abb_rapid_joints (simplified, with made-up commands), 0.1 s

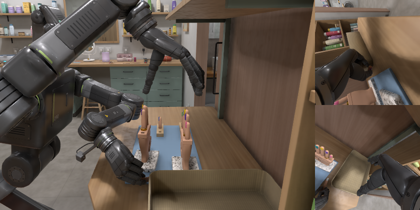R joints 127 57 -75 92 -95 96 -145, 523 -297 344, 1 -1 -100, 100 -1 1, 96, tips 15 -12 123, 21 106 124, 4 106 125, -13 107 122, -28 104 102. L joints 82 -14 -91 95 20 -85 11, 437 -206 42, 73 24 -64, -23 97 10, 2, tips 15 -35 124, 16 -59 125, 7 -44 65, -10 -43 58, -22 -41 52. Torso joints 183. Camera 513 -839 475, -4 95 -30, 100 4 -1
T_ROB_R: MoveAbsJ [126.6,57.2,-75.5,92.2,-95.0,96.0,-145.4], v10, fine, tool0;
T_ROB_R: g_MoveTo 96.0;
T_ROB_R: Set_thumb [14.9,-12.0,123.1];
T_ROB_R: Set_index [21.1,105.7,124.2];
T_ROB_R: Set_middle [3.9,106.3,125.3];
T_ROB_R: Set_ring [-12.5,106.7,121.6];
T_ROB_R: Set_little [-28.2,104.4,102.2];
T_ROB_L: MoveAbsJ [82.2,-14.3,-90.7,94.7,19.6,-85.1,10.9], v10, fine, tool0;
T_ROB_L: g_MoveTo 1.9;
T_ROB_L: Set_thumb [15.3,-34.6,124.2];
T_ROB_L: Set_index [15.8,-59.0,125.1];
T_ROB_L: Set_middle [6.6,-44.0,65.5];
T_ROB_L: Set_ring [-10.0,-42.5,57.6];
T_ROB_L: Set_little [-21.8,-41.2,52.4];
Set_torso [183.5];

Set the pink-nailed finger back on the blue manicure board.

T_ROB_L: MoveAbsJ [82.7,-14.1,-89.2,95.9,20.2,-86.1,11.1], v60, fine, tool0;
T_ROB_L: g_MoveTo 0.0;
T_ROB_L: Set_thumb [15.9,-40.8,122.5];
T_ROB_L: Set_index [16.6,-53.3,123.4];
T_ROB_L: Set_middle [6.4,-43.9,66.1];
T_ROB_L: Set_ring [-10.3,-41.9,57.8];
T_ROB_L: Set_little [-21.5,-41.2,52.3];
